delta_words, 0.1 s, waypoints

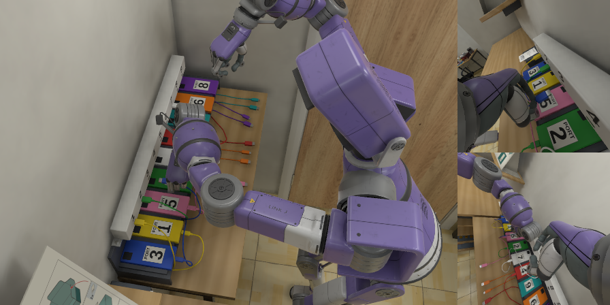R 3 815 832, 1 100 0, -81 1 -58, 4, tips 18 33 107, 18 61 108, 6 44 74, -10 40 66. L -155 1080 652, -12 99 4, 13 -3 99, 0, tips 17 -38 107, 19 -52 108, 7 -45 63, -10 -43 56. Base. Camera 2078, 0 82 58, 100 0 0

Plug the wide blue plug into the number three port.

R down 1 tipaway 0 open 1t500499500i500500500m500499500r500500500 L left 14 down 2 away 1 ccw 3 tipleft 1t502485491i504514490m500500501r500501501 B500500500
